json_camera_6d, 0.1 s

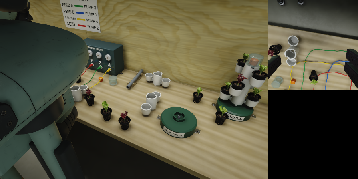R -463 -141 797, 1 82 57, -94 -18 28, 120. Base. Camera 606, -1 -82 -57
{"arm": {"position": [-0.463, -0.141, 0.797], "rotation": [-0.332, 0.541, -0.773, -0.943, -0.184, 0.276], "gripper": 0.120}, "base": [0.000, 0.000, 0.000]}

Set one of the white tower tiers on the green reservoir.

{"arm": {"position": [-0.446, -0.139, 0.801], "rotation": [-0.336, 0.540, -0.772, -0.942, -0.186, 0.280], "gripper": 0.082}, "base": [0.000, 0.000, 0.000]}
